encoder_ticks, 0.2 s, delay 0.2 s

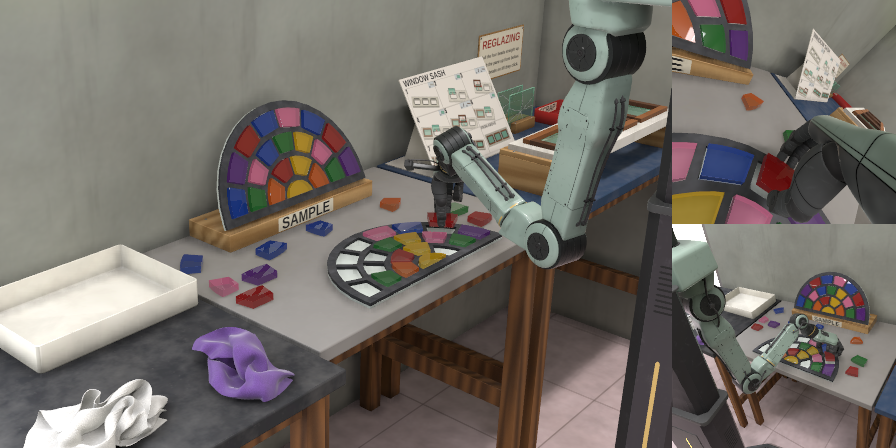R joints 24 4 113 -26 -86 38, 505 -271 52, 2 -5 -100, 39 -92 5, 43, tips 19 24 148, 30 85 150, 8 86 150, -14 51 67. Torso joints 646. Base. Camera -392 1706 927, 48 -79 -39, -85 -52 1
2316,2091,3329,1748,1073,2480,43,19,24,148,30,85,150,8,86,150,-14,51,67,646,0,0,2048

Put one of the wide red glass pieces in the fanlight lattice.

2322,2084,3312,1756,1100,2492,28,20,37,146,30,79,149,7,80,148,-14,51,67,646,0,0,2048
